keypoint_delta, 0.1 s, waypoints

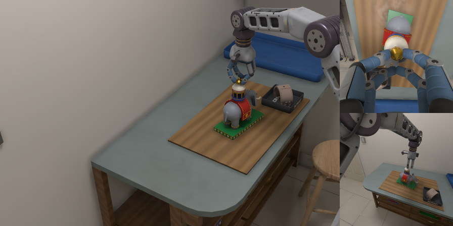R 235 904 1499, -1 100 0, -86 -1 51, 17, tips 18 -16 146, 18 17 146, -18 5 142, -18 -6 142. Base. Camera 1131, -3 58 82, 100 5 0

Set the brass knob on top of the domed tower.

R508501485469500497530500503t501517493i500474488m500486493r500515492 B500500500
